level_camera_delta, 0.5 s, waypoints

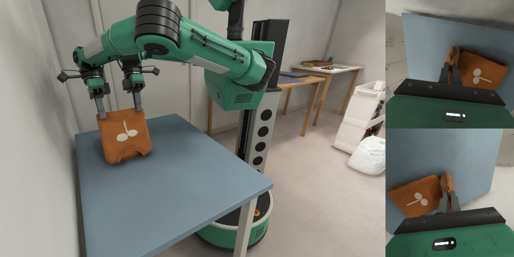R -211 259 699, 14 90 -42, 48 -43 -76, 8. L -323 261 630, 22 90 -38, -48 44 76, 8. Base. Camera 433, 0 44 90, 100 0 0

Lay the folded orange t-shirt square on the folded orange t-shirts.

R488504520499500499499 L488502520499500499497 B500500500
